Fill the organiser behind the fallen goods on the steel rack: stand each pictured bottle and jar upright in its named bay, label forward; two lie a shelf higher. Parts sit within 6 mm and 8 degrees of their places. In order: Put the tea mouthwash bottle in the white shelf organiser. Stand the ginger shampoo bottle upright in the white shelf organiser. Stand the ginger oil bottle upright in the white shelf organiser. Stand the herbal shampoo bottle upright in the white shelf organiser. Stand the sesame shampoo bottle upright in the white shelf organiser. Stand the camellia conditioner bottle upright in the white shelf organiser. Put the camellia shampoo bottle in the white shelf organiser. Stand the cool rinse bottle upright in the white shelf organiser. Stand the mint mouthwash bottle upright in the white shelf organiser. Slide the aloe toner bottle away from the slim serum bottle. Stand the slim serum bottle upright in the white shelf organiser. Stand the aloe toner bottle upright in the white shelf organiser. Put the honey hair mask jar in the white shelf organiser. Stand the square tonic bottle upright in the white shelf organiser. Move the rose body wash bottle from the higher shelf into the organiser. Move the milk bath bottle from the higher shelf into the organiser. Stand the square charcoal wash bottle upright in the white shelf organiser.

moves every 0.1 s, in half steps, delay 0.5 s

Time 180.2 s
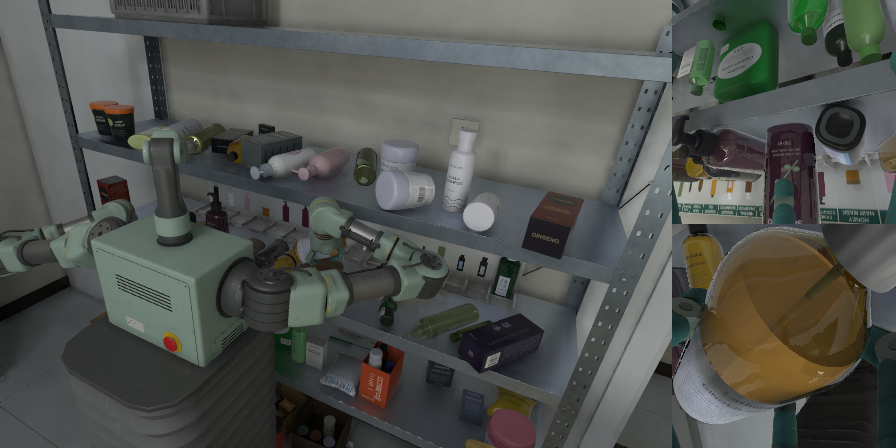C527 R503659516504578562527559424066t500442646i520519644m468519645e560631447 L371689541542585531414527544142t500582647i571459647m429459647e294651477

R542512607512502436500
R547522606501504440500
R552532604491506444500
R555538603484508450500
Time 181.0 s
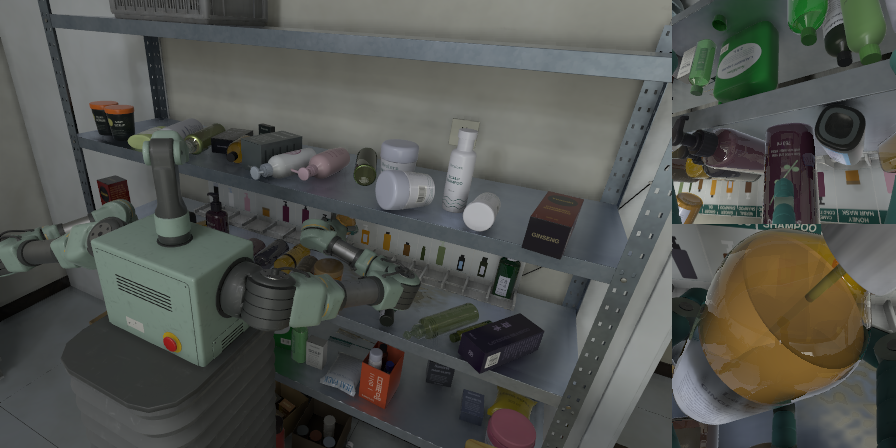C527 R518661554541538583576537446066t500441646i519519644m467519645e549650460 L371689541542585531414527544142t500582647i571459647m429459647e294651477

R555524571486504481500
R546514556492504488500
R535502536
R520496519
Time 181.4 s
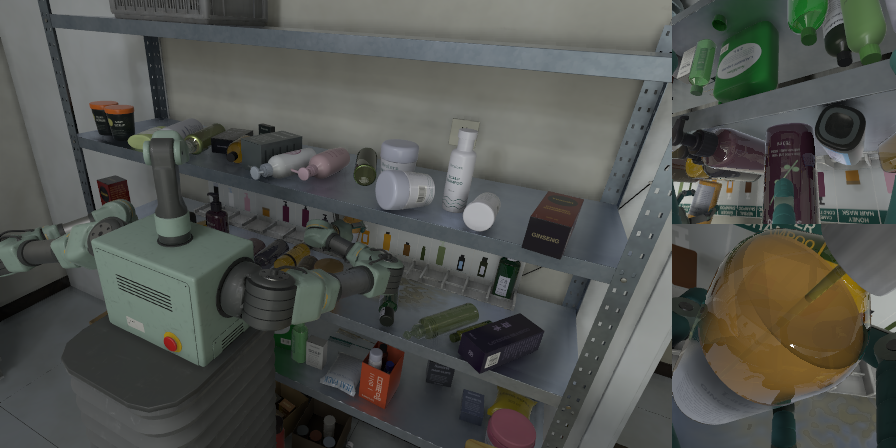C527 R529671572556535575578507438066t500441646i519519644m467519645e541647471 L371689541542585531414527544142t500582647i571459647m429459647e294651477

R510490506
hold
hold
hold
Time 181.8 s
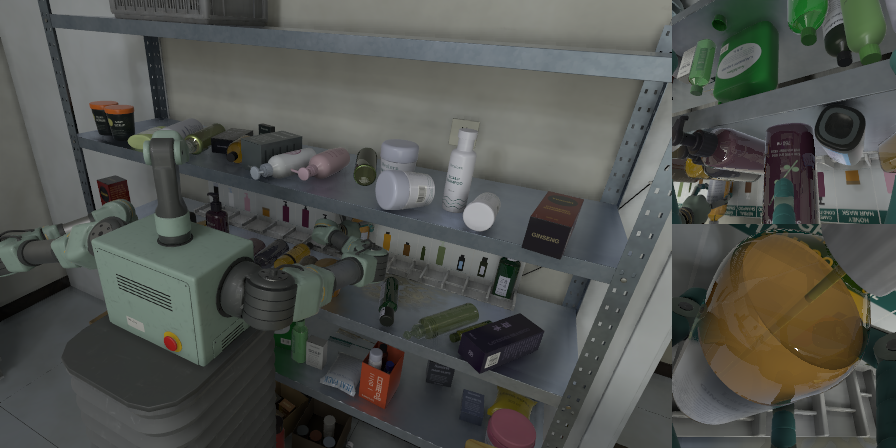C527 R539677586563535570576491436066t500441646i518519644m467518645e531645481 L371689541542585531414527544142t500582647i571459647m429459647e294651477

Ri490469487m503477495
hold
hold
R500492496499500502500
hold
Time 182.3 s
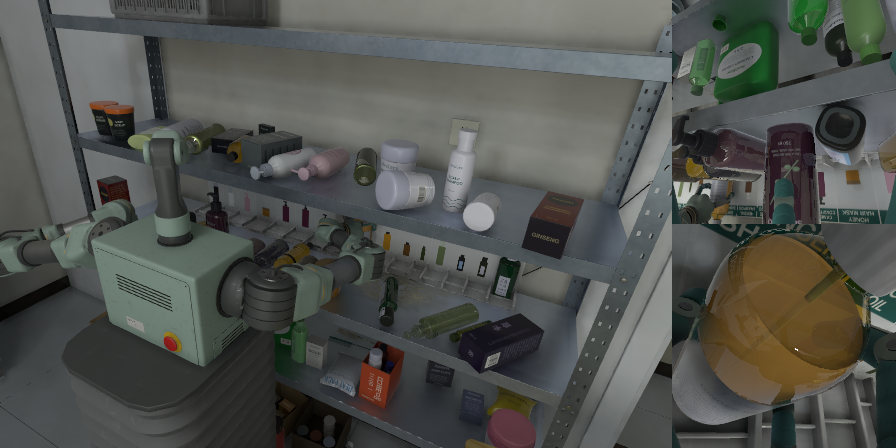C527 R541677587563534570576492436066t500441646i518519644m467518645e530644481 L371689541542585531414527544142t500582647i571459647m429459647e294651477

hold
R498494495
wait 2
R500494496
R502496496500498500500
R501498498499498497500
R501502498499498497500
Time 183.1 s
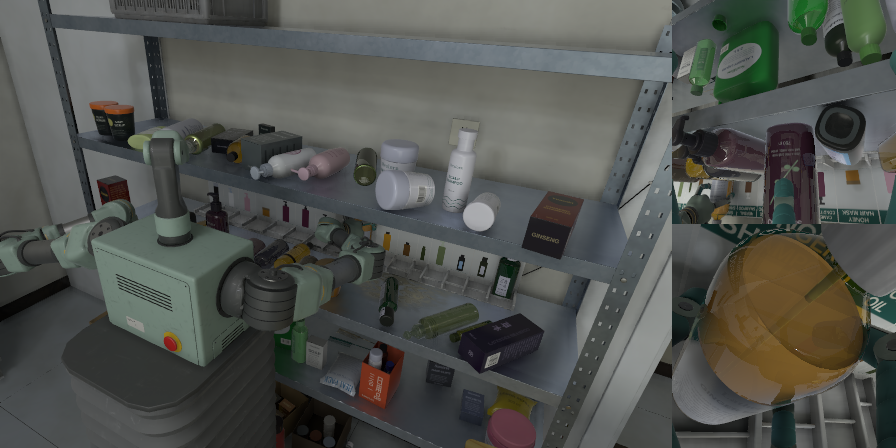C527 R540676587563535570576492436066t500441646i519519644m467518645e530644481 L371689541542585531414527544142t500582647i571459647m429459647e294651477

R499504497
R500506496500498500500
R500506494
R500506494
R500506496
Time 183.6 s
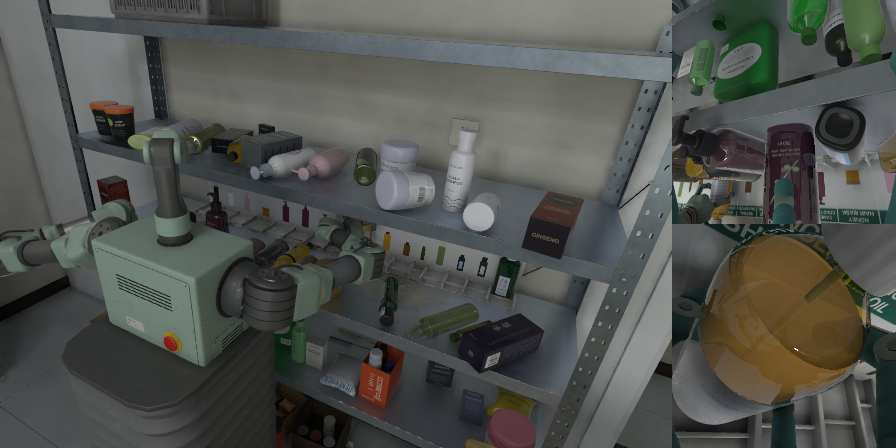C527 R541677588562535570577490436066t500441646i519519644m467518645e530644481 L371689541542585531414527544142t500582647i571459647m429459647e294651477

R500506496
R500506496
R500506496
R500506496
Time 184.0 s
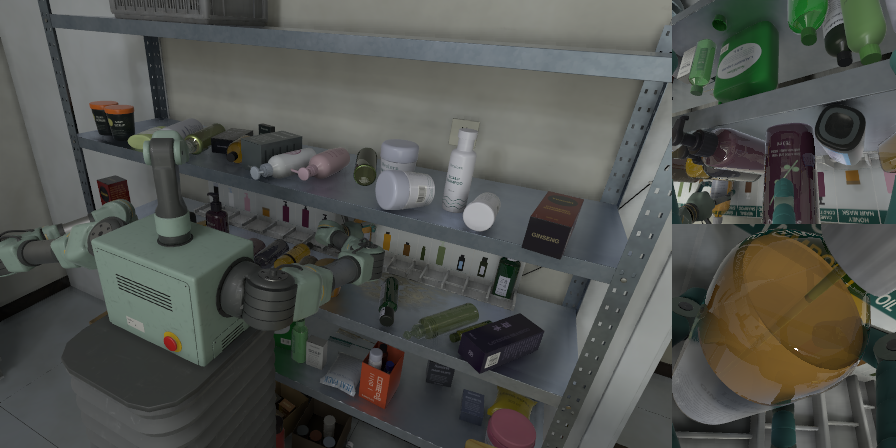C527 R540679588562534571577490437066t500441646i519519644m467518645e530645481 L371689541542585531414527544142t500582647i571459647m429459647e294651477

hold
R500494496
hold
hold
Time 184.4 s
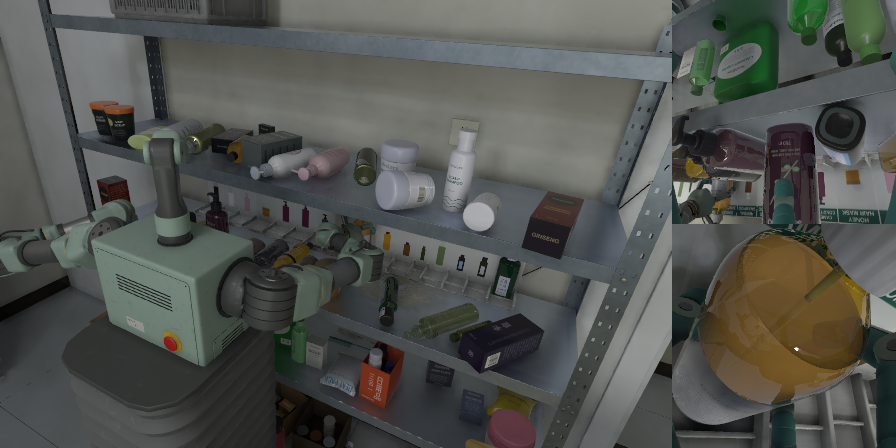C527 R540681588562534571577490437066t500441646i519519644m467518645e529646481 L371689541542585531414527544142t500582647i571459647m429459647e294651477

hold
hold
hold
R500494496t500540492i489473488m506481496
R500496496t501519499i495487496m504494499
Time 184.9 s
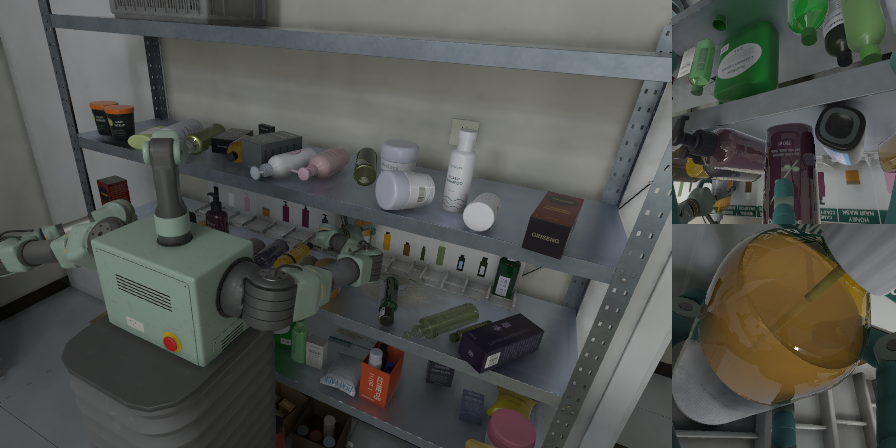C527 R540682588562535571577490437066t500441646i519519644m467518645e529646481 L371689541542585531414527544142t500582647i571459647m429459647e294651477

R499496497501500498500t500499500i501500500m499500500
R497496497t500499500i502500500m498500500
R496496498t500498500i503500500m497500500
Rt500498500i504500500m496500500
Rt500494501i517506502m485507501
R497496497498500499500t500485500i538514501m474513500
R496496498i545517499m476513500
R498494499t500495501i527508499m488507500
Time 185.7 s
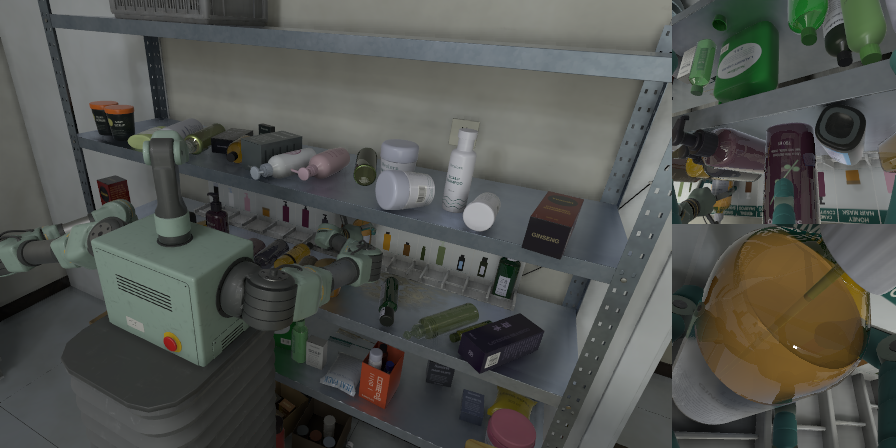C527 R540681588562534571577489437072t500437645i520522644m466521645e528646482 L371689541542585531414527544142t500582647i571459647m429459647e294651477

Rt500503501i507501500
R499494497t500507501i496497501m501500500
Rt500508500
Rt500506500
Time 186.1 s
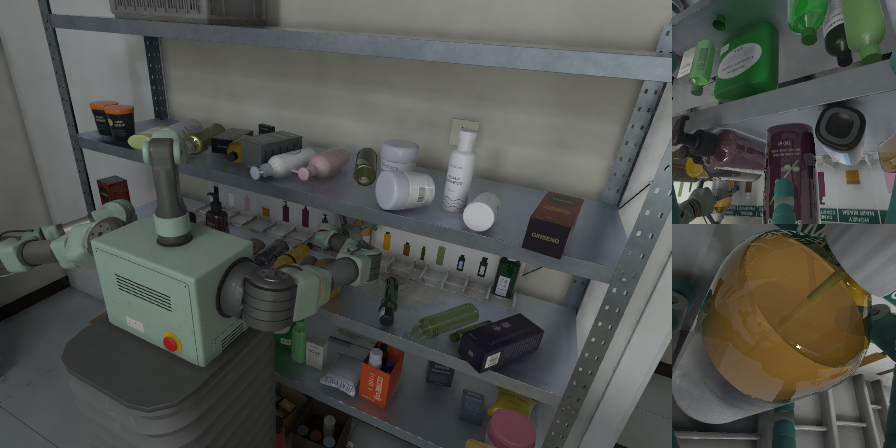C527 R540681588562534570577488437108t500426646i544530647m448530647e528646482 L371689541542585531414527544142t500582647i571459647m429459647e294651477

Ri499499500
hold
Rt500501500
hold
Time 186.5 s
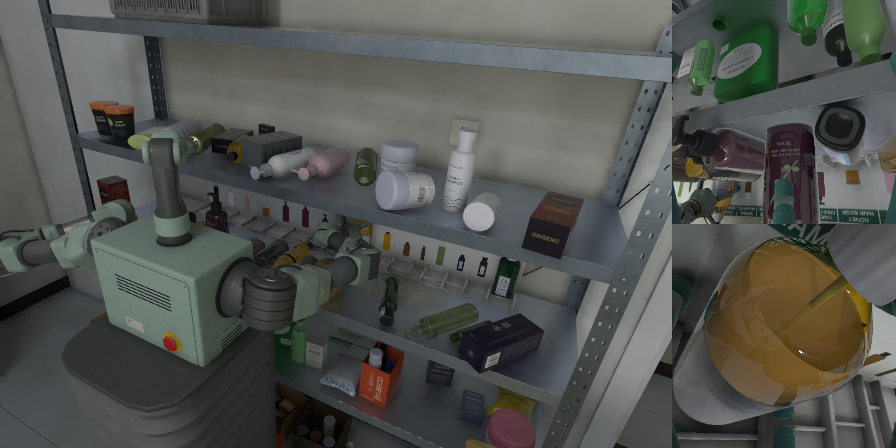C527 R539681589562534570577488437123t500428647i560535646m441534647e528646482 L371689541542585531414527544142t500582647i571459647m429459647e294651477

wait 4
R502498496
hold
hold
R498496490
R492492484
R481484473500500504500
R469476461501502509500
R459472448502508522500
R452472443504516536500
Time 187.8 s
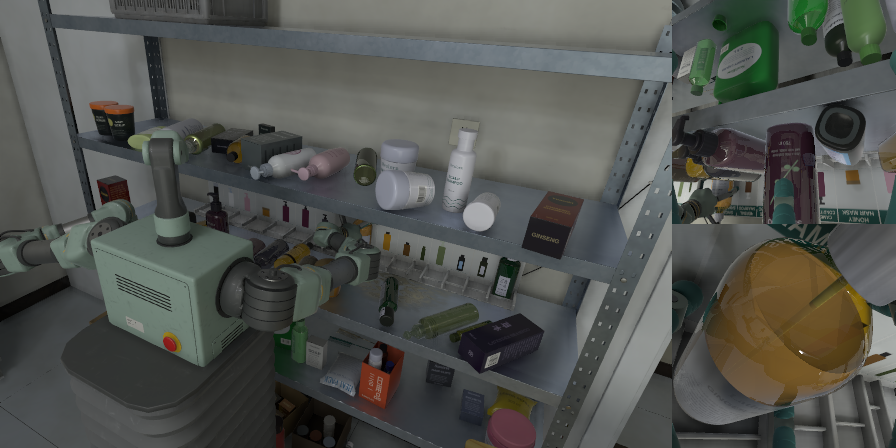C527 R539681589562534570577488437118t500433647i558534646m442534646e527646482 L371689541542585531414527544142t500582647i571459647m429459647e294651477

R453478446504522552500
R457488452502524562500
R464498457501524570500
R470504462500524572500
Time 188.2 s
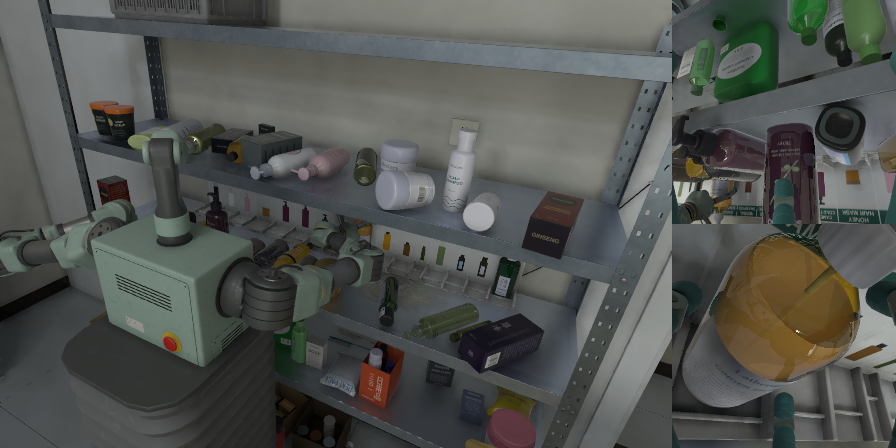C527 R536679585562536570577490437118t500433647i558534646m442534646e530646481 L371689541542585531414527544142t500582647i571459647m429459647e294651477

R473506465500524574500
R477508467498524573500
R482508466498522573500
R486506466498522573500
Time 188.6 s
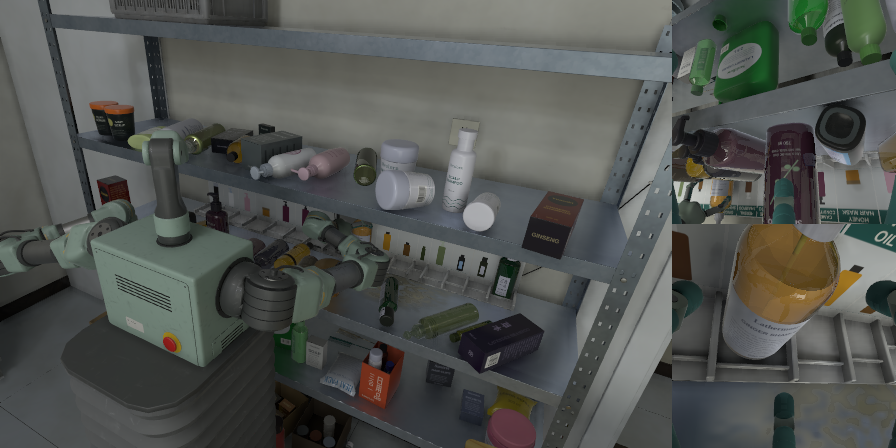C527 R526676575555554563567516428118t500433647i558534646m442534646e533648478 L371689541543585531414527544142t500582647i571459647m429459647e294651477

R489504465495520574500
R492500462495518574500
R496496457493518573500
R500490452493516573500
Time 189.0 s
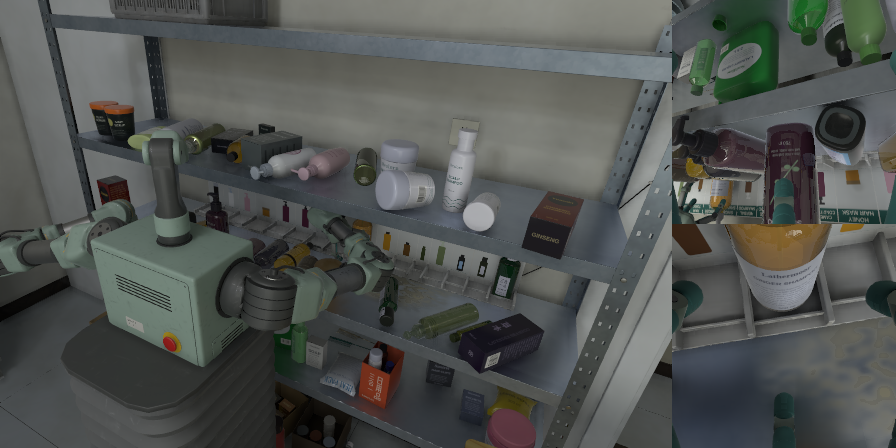C527 R522678569538573557546539420118t500433647i558534646m442534646e535649476 L371689541542585531414527544142t500582647i571459647m429459647e294651477

R503484441491516574500
R508478430491514574500
R510472413487514573500
R514470400485512572500
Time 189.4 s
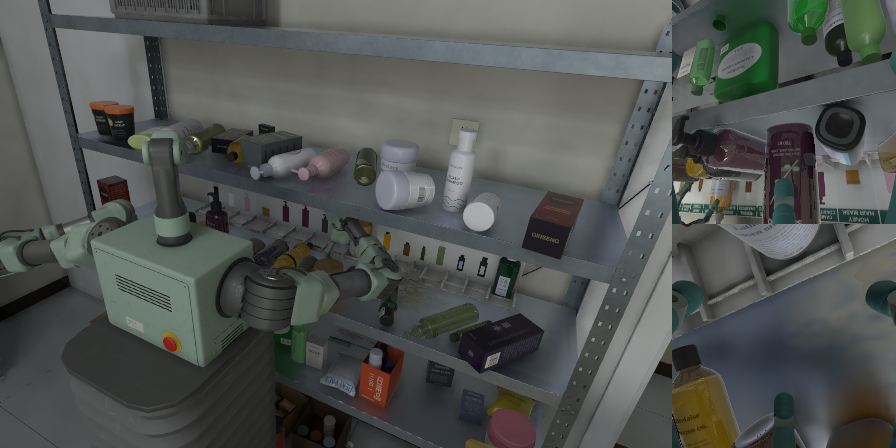C527 R518680563508585552514551415118t500433647i558534646m442534646e540650470 L371689541542585531414527544142t500582647i571459647m429459647e294651477

R511472385482512568500
R508476378480512563500
R499480372476512557500
R489484372472512551500
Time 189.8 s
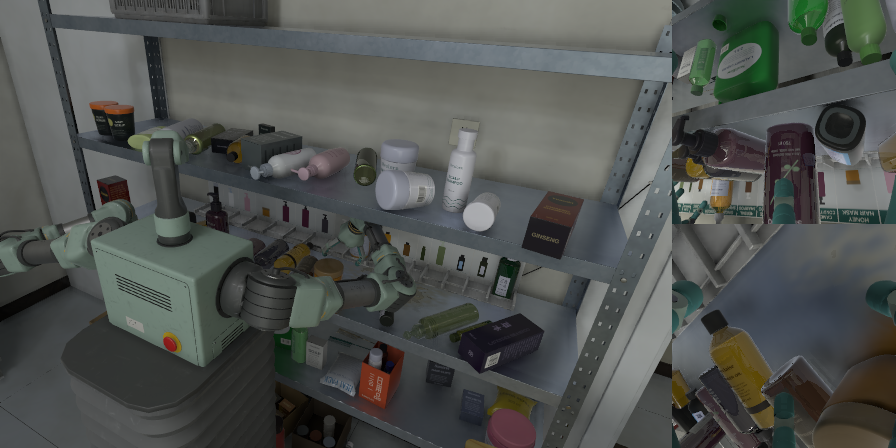C527 R517678554474583549482545413118t500433647i558534646m442534646e548653460 L371689541543585531414527544142t500582647i571459647m429459647e294651477

R475486373470514546500
R463488376465516542500
R448488381461520536500
R436488389458520532500
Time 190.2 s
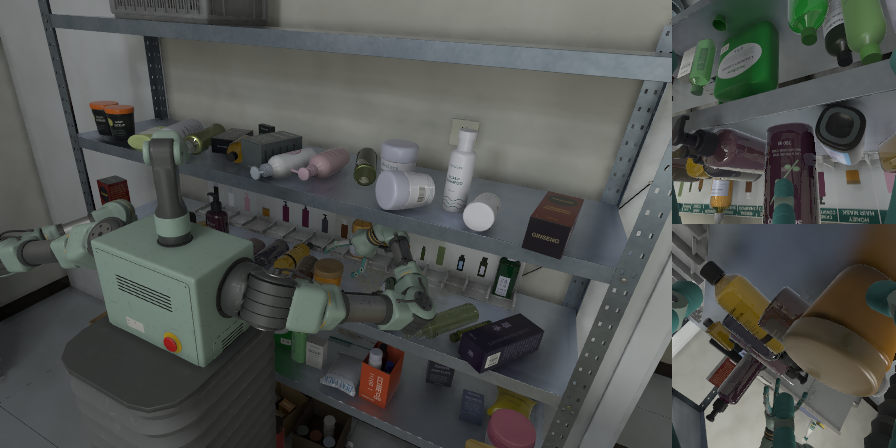C527 R518673535445570545459524412118t500433647i558534646m442534646e557655442 L372689541542585531414527544142t500582647i571459647m429459647e294651477

R422484396456522527500
R415482404455522525500
R413480414457524521500
R419482423461522516500
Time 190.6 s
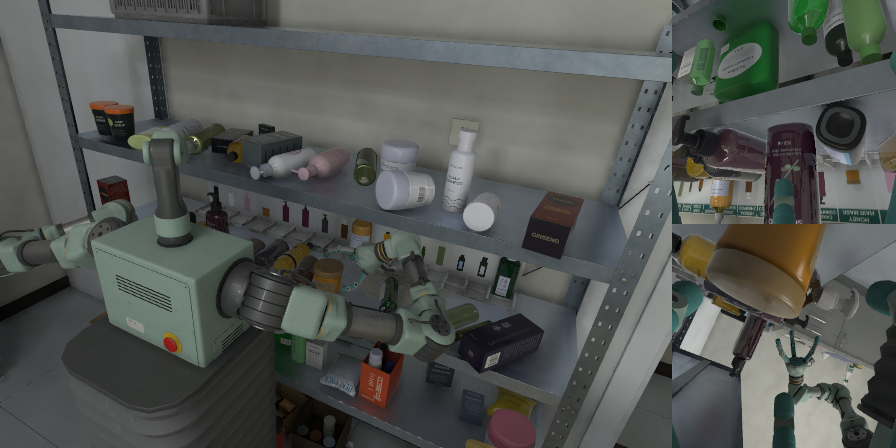C527 R515670512429559540448494415118t500433647i558534646m442534646e562656421 L372689541542585531414527544142t500582647i571459647m429459647e294651477

R438484441469516511500
R458488461479510509500
R480492481
R492496492
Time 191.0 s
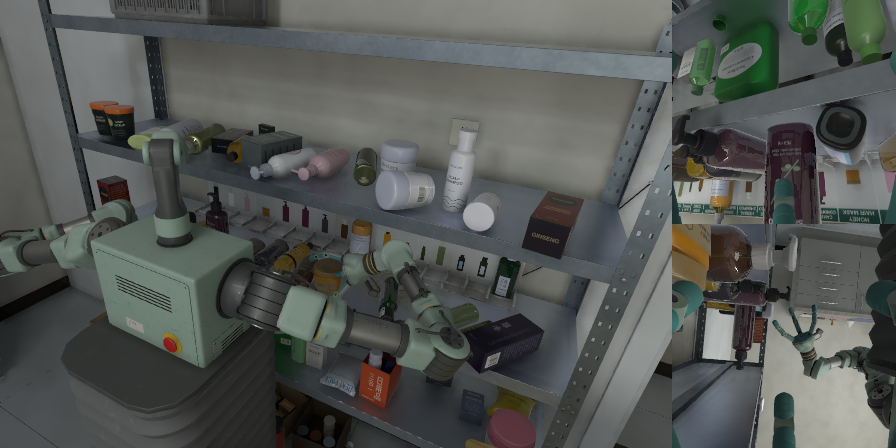C527 R502667493424555535440463429118t500433647i558534646m442534646e565651407 L372689541542585531414527544142t500582647i571459647m429459647e294651477

R499498497500500500500
R499498497
hold
B500501500
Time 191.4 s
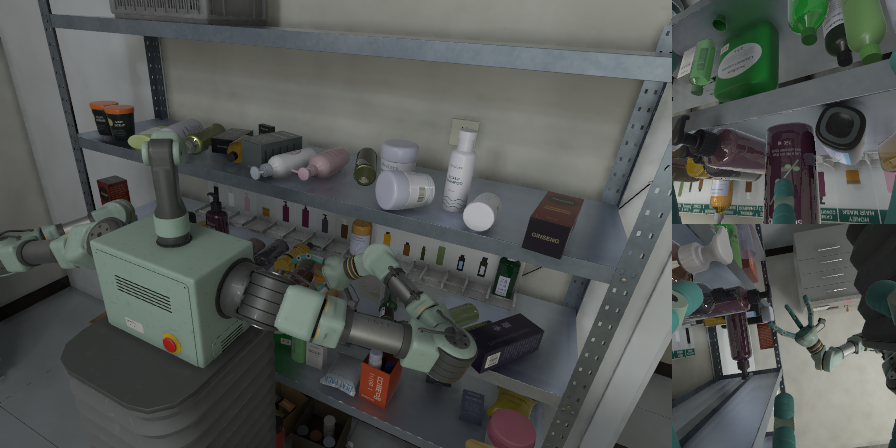C527 R489665482424556533436445446118t500433647i558534646m442534646e566647402 L371689541542585531414527544142t500582647i571459647m429459647e294651477

B500509500
B500522499
B500536498
B500544498
B500545499
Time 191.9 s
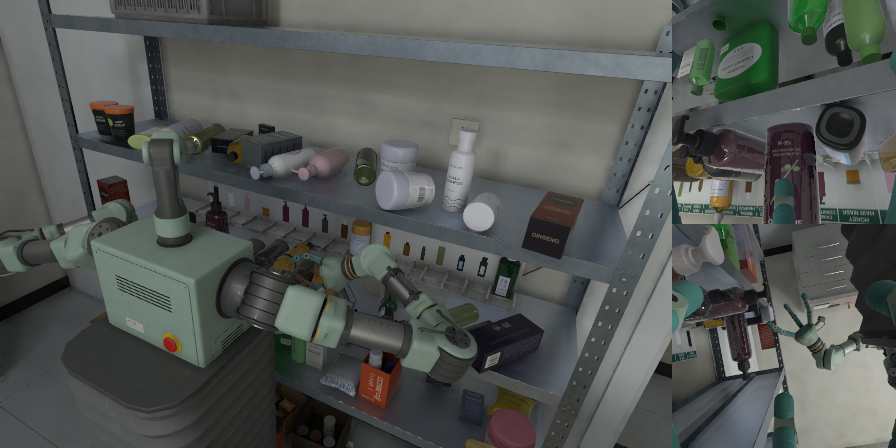C527 R488664481424556532437444447118t500433647i558534646m442534646e566646401 L372689541542585531414527544142t500582647i571459647m429459647e294651477

B500538499
B500525499
hold
hold
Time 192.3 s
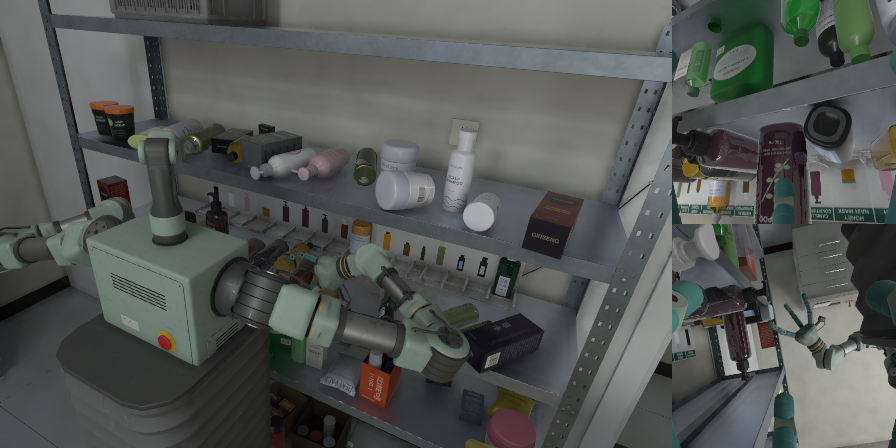C527 R483665484423555533437443447118t500433647i558534646m442534646e558647405 L366688544542585531414526545142t500582647i571459647m429459647e287651481

hold
hold
hold
hold
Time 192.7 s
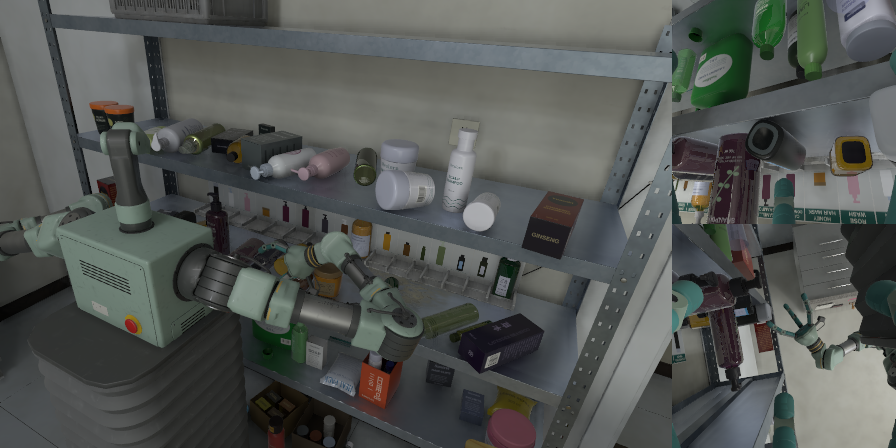C527 R464664493424557533436444448118t500433647i558534646m442534646e543646411 L348690553543585530415528545142t500582647i571459647m429459647e272651489

hold
hold
hold
hold
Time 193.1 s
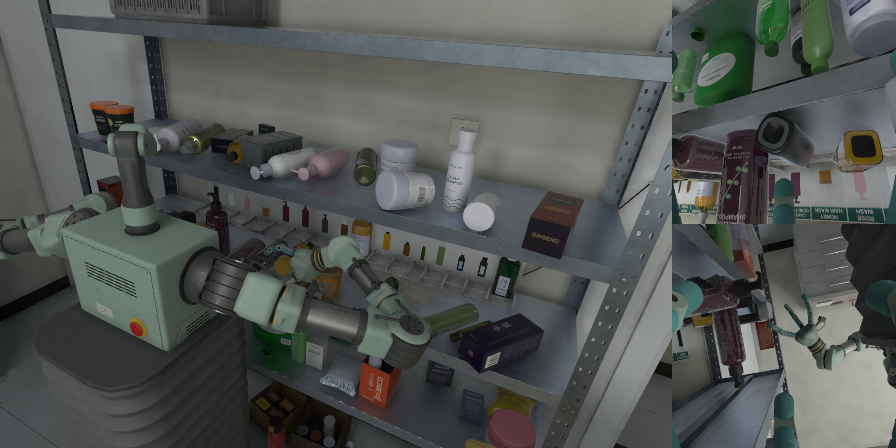C527 R469665491423555533436443447118t500433647i558534646m442534646e544646411 L352688551542585531415526545142t500582647i571459647m429459647e273651489

hold
hold
R498500510500502500500t500504500i495497500m505497500
R499502523499502502500
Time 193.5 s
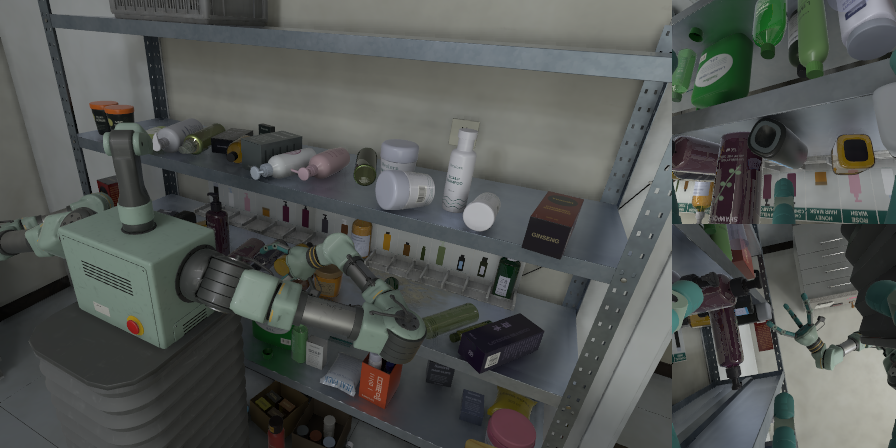C527 R466664492424556533436444447118t500433647i558534646m442534646e543646412 L350689552543585530415527545142t500582647i571459647m429459647e272651489

R502506553498506506500t500504500i495497500m505497500
R504508578494510508500i496498500m504498500
R506510600492512508500t500502500
R505510613492514508500t500502500
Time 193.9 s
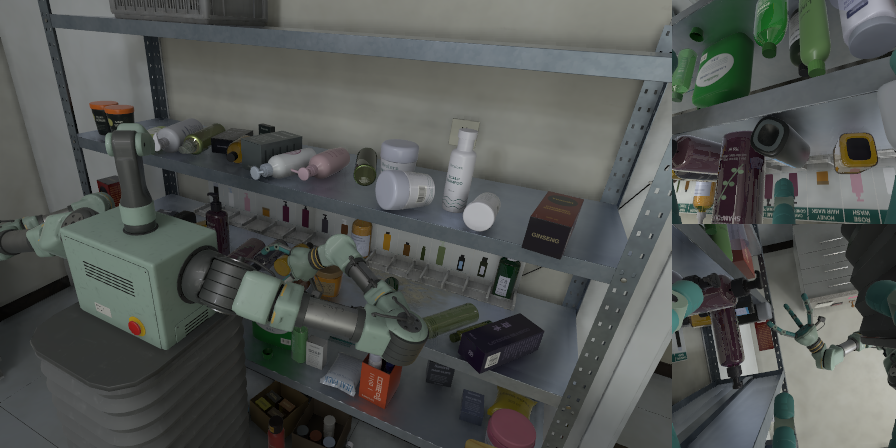C527 R467664492424556533436444447118t500433647i558534646m442534646e543646411 L351689552543585531415526545142t500582647i571459647m429459647e272651489

R505508617491516507500
R505504617491516507500t500505500i492495500m508495500
R510498617490518504500t500502500i500499500m500499500
R514496616486518503500i501501500
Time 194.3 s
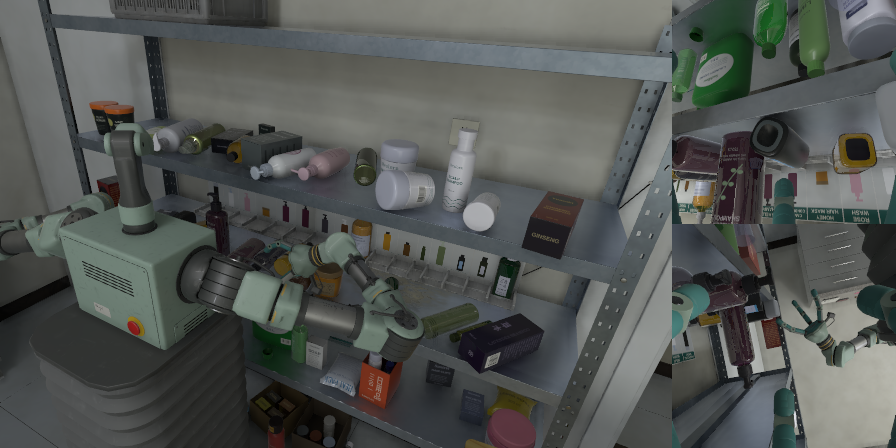C527 R467666500423554534436441450107t500438647i553530646m447531646e543650419 L350689552543585531415527545142t500582647i571459647m429459647e272651489

R521496617485520500500
R523498616480522500500i502501500
R529506612475524498500
R533516607469524496500m500501500
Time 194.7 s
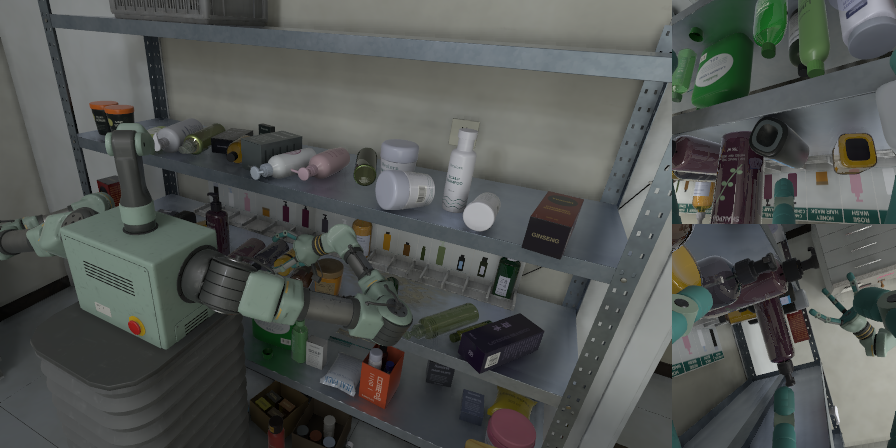C527 R468667521424552538435435460101t500440647i550529646m450529646e540655436 L350689552543585531415527545142t500582647i571459647m429459647e272651489

R535532597462526493500
R533548583454526490500
R525558565449526487500
R515558547449524487500
